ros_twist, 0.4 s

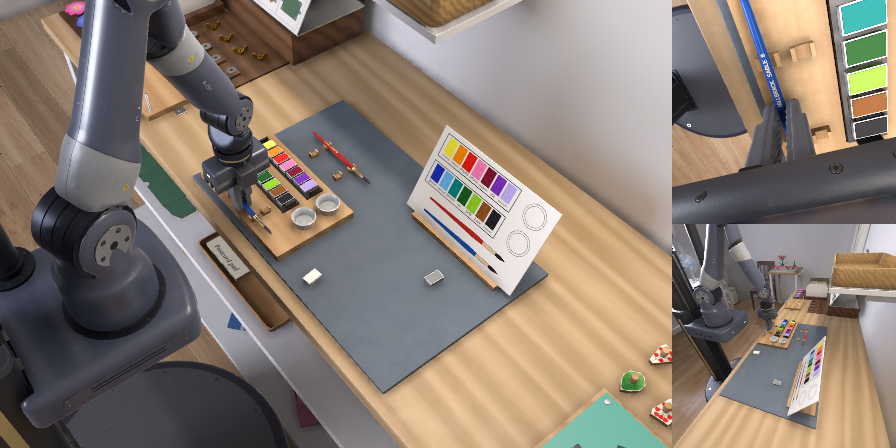R 351 96 44, 0 0 -100, 100 4 0, 8. Base. Camera -35 -754 1056, 37 53 -76, 81 -59 -1

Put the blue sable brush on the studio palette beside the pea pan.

twist: {linear: {x: 0.000, y: 0.001, z: -0.009}, angular: {x: 0.00, y: 0.00, z: 0.01}}
gripper: {position: 0.005}
cmd_vel: {linear: {x: 0.000, y: 0.000}, angular: {z: 0.000}}
